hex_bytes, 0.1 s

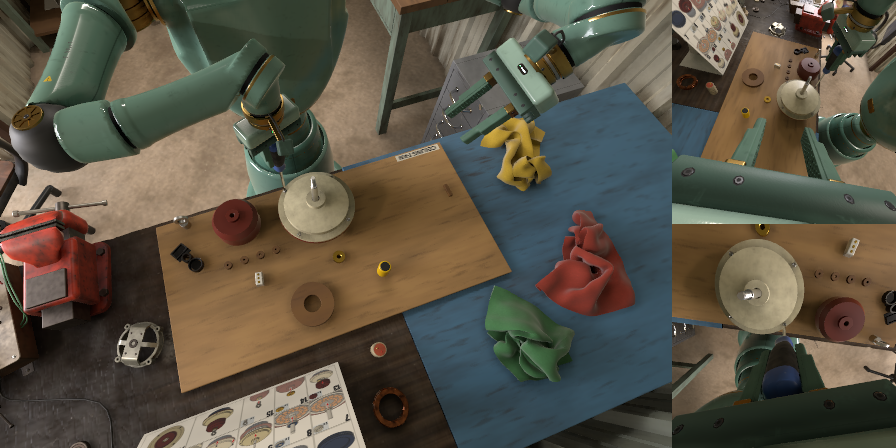R -120 578 387, -1 100 -1, -75 -1 -66, 29. L 207 441 359, -67 70 -23, -33 0 95, 45. Base. Camera 801, 0 93 38, 100 0 0

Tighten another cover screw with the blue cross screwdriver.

80080A815800800800D3E800800800800800800969800800800
